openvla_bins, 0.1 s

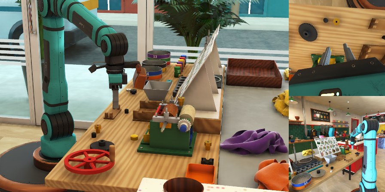R -109 28 1630, 0 96 29, -9 -29 95, 40. Base. Camera 1414, 1 -96 -30

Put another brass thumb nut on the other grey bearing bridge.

120 132 130 128 107 122 94 128 128 128
